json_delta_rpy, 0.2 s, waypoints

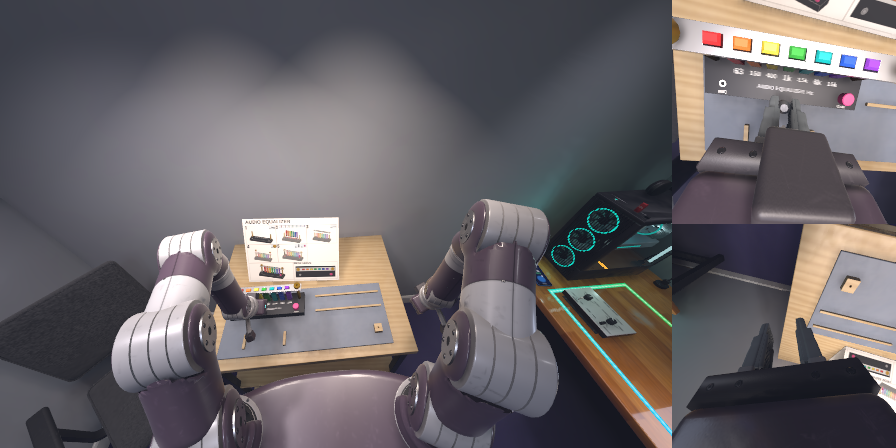R 353 -323 216, 33 -15 -93, -30 92 -26, 34. L 435 242 115, 43 -2 -90, -5 -100 0, 16. Base. Camera 24 -8 927, 72 -6 -70, -9 -100 0

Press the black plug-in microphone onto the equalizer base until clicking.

{"right": {"position": {"x": -0.1, "y": 0.1, "z": 0.1}}, "left": {"position": {"x": 10.2, "y": 57.5, "z": 3.1}, "rotation": {"roll": 0.5, "pitch": 0.0, "yaw": 9.5}, "grip": 0.00}, "base": {"forward": -0.1, "left": 0.1, "turn_left": 0.0}}
